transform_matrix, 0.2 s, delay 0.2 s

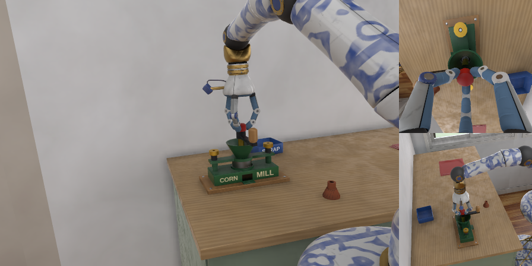R 622 91 171, 0 0 -100, 81 -59 0, 24, tips 0 -20 145, 18 8 146, -17 12 146. Base. Camera -213 364 369, 96 -17 -23, -19 -98 -8
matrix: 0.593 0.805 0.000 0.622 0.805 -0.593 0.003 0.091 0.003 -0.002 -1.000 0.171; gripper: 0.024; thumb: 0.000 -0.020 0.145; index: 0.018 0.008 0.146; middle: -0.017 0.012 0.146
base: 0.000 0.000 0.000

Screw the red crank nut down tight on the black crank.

matrix: 1.000 0.017 0.001 0.621 0.017 -1.000 0.001 0.091 0.001 -0.001 -1.000 0.171; gripper: 0.010; thumb: 0.000 -0.008 0.140; index: -0.003 0.002 0.135; middle: 0.002 -0.003 0.134
